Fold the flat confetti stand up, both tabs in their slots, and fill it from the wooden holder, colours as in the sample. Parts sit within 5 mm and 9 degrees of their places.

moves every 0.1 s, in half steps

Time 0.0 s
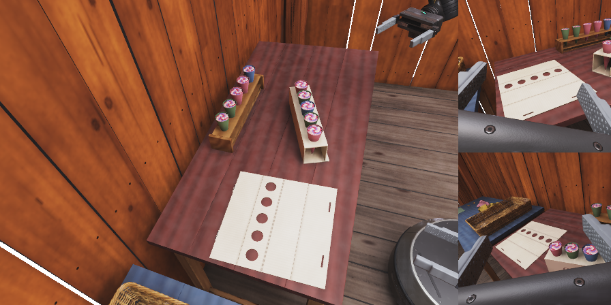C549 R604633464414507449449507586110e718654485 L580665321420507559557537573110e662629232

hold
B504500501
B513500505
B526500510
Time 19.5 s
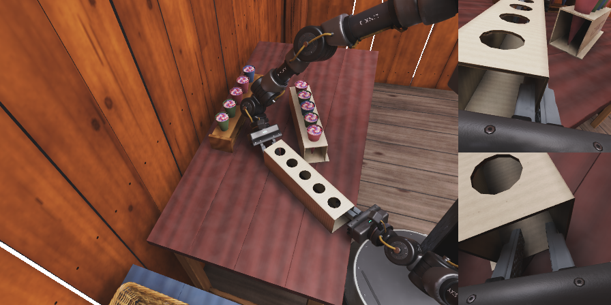C549 R513722424528563428407499463027e546627458 L557714377447521582584501554002e598658275

hold
L504510506
L502510505
L499512504500504500500
L499514504
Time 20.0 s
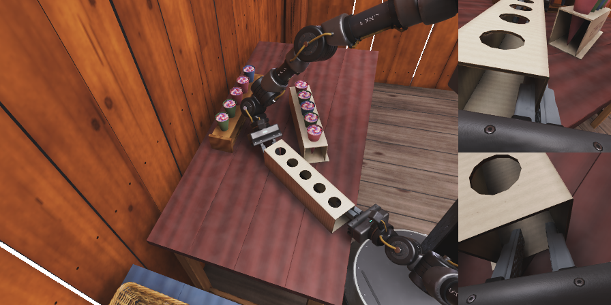C549 R514722424528563428407499463027e546628458 L558714377447520582584501554002e598658275

L499518502499504502500
L499520502
L499518502e509508504
L499512502e510506497
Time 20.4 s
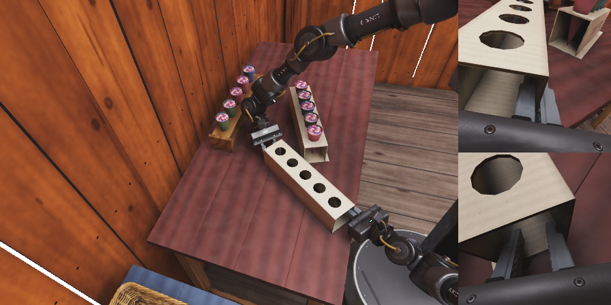C549 R514722424528563428407499463027e546628458 L558714377447520583584502554002e599658275

L499506502e507504494
L499502502e500500494
L499498502e496496494
hold
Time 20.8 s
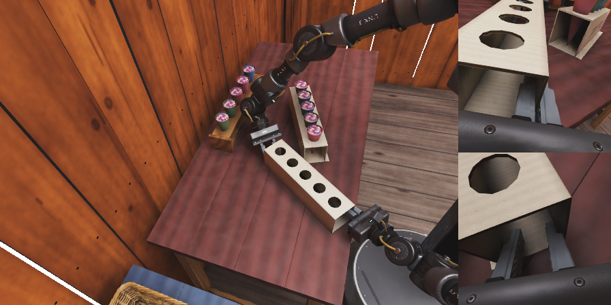C549 R513722425528563428407499463027e546627458 L558714377447520583584501554002e600659274

L499498502
hold
hold
hold
hold
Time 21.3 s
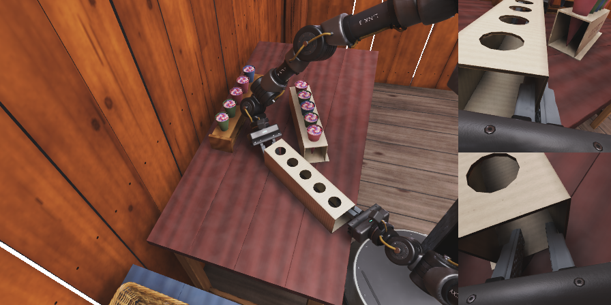C549 R513722425528563428407499463027e546627458 L558714377447520583585501553002e600659273

L497504503
hold
hold
hold
L497496503498502499500
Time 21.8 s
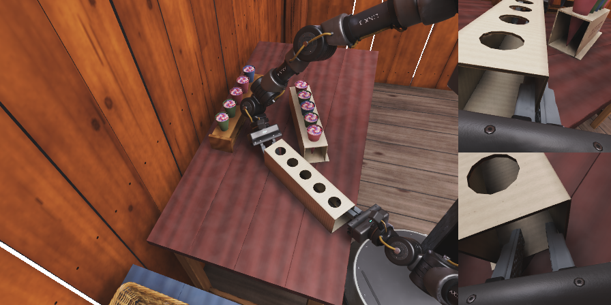C549 R513722424528563428407499463027e546627458 L558714377448520583585501553002e600659274

L497492503498500499500
hold
hold
hold
L497500503500500500500
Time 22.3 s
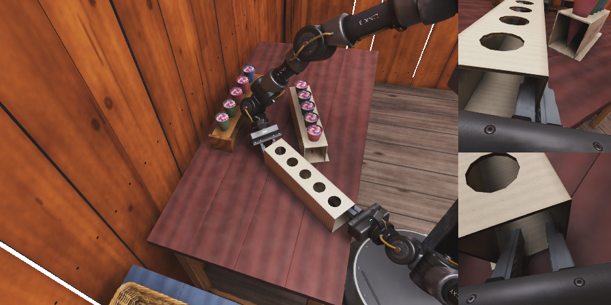C549 R513722425528563428407499463027e546627458 L558713377447520583584501554002e599658273

hold
L495504502
L493506502
L493508502
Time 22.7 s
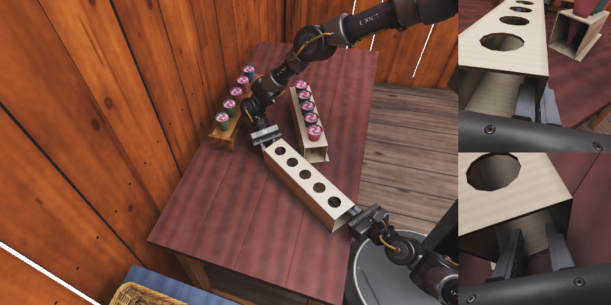C549 R513722424528563428407499463027e546627458 L557713377447520583584500554002e599658273

L495508502
hold
L498506506
L500504506
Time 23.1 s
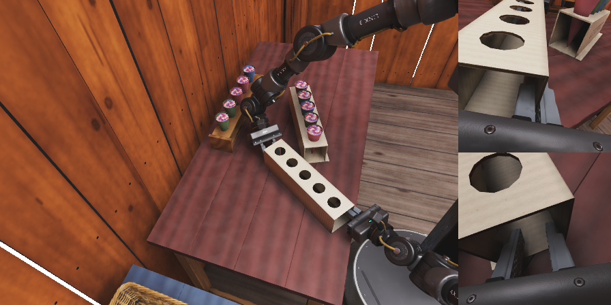C549 R513722424528563428407499463027e546627458 L557714377447520583584500554002e600659274

L500504506
L502504507
hold
hold
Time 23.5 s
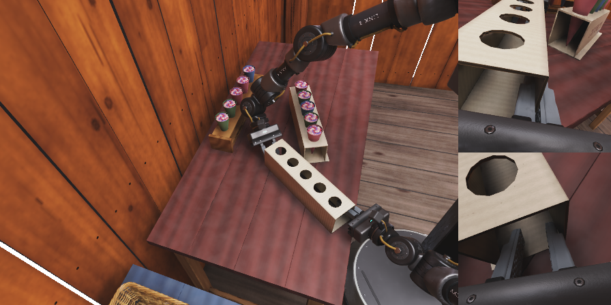C549 R513722424528563428407499463027e546627458 L558714377447520583584500554002e600659274

L497504503
L495504502
L493506502
L491510501497500501500
L491516501497500503500
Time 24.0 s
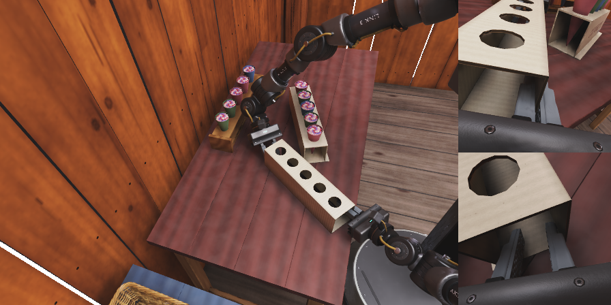C549 R514722424528563428407499463027e546627458 L558714377447520583584500554002e600659274

hold
hold
L493508502
L493498502
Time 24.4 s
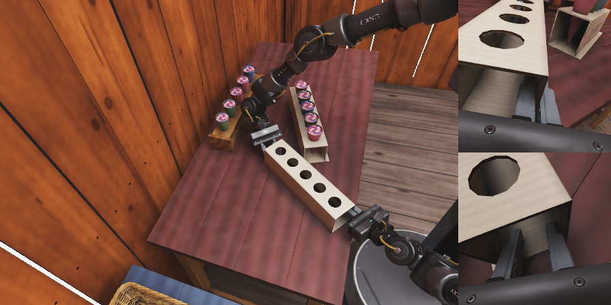C549 R514722424528563428407499463027e546627458 L558714377447520583584501554002e600659274

L493494502
L495492502
hold
L497498503
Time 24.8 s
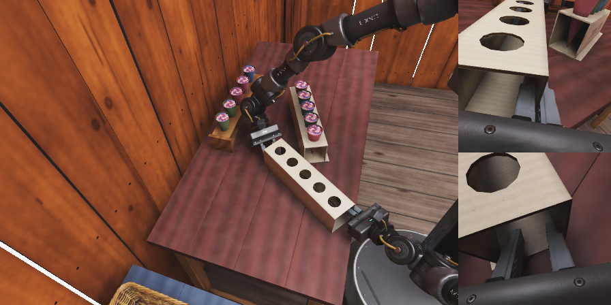C549 R513722424528563428407499463027e546627458 L557713377447520582584501554002e599658273

hold
hold
R500516500504502500494 L493496502
L493492502
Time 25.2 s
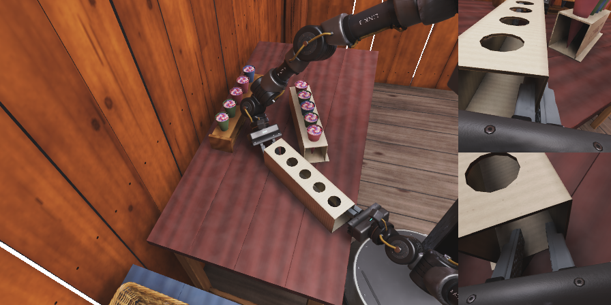C549 R513722424528563428407500463022e546627458 L557712377447521582584501554002e599658273

hold
hold
R502516501502500501500 L497500503
hold
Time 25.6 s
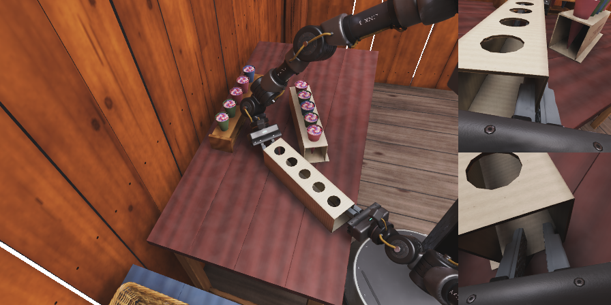C549 R513722425528563428407499463021e546627458 L557712377447521582584501554002e599658272

hold
hold
L497508503
L495516502
L495518502
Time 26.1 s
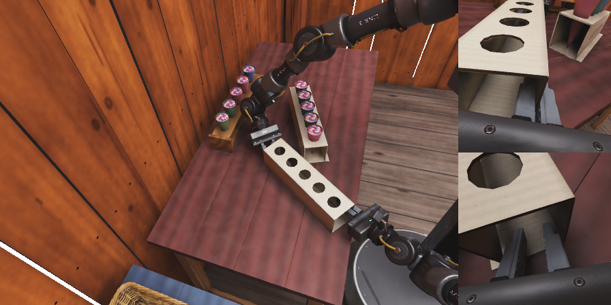C549 R513722424528563428407499463021e546628458 L557713377447520582584501554002e600658273

L497514503
L499510504
L500508506
hold
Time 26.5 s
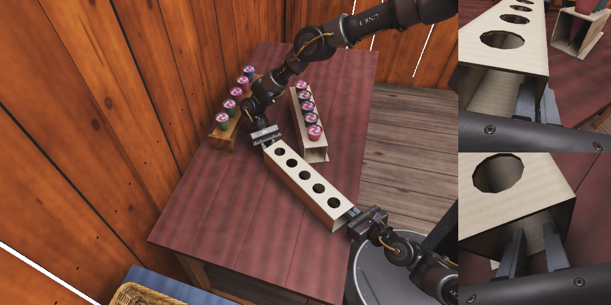C549 R513722424528563428407499463021e546628458 L557714377447520582584502554002e600659274

L502508507
L503508508
hold
L503510508498502499500
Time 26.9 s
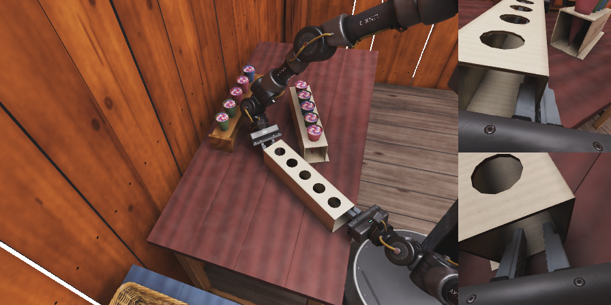C549 R513722424528563428407499463021e546628458 L557714377446520582584502554002e601659274

L503510508
hold
L500510504
L499512504
L497514503
L497520503
